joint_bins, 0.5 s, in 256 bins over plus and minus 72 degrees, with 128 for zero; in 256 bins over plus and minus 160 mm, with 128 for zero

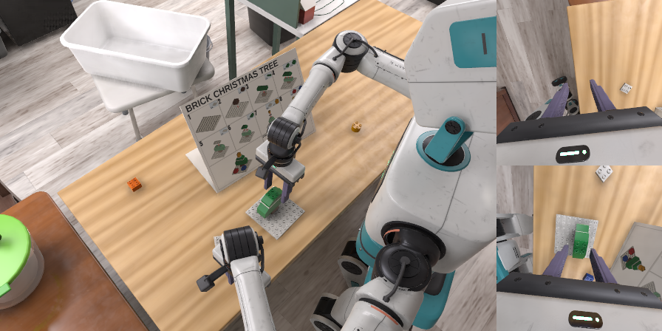R joints 100 3 -99 93 -81 82 12, 385 60 87, 0 0 -100, 97 -23 0, 54. L joints 80 84 -75 130 -87 95 -58, 322 349 103, 0 0 -100, 97 -23 0, 54. Torso joints 374. Base. Camera 168 575 1001, 30 -49 -82, -86 -51 0

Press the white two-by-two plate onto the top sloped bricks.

138 149 134 148 137 135 127 107 139 100 115 110 125 127 110 107 128 128 128 128
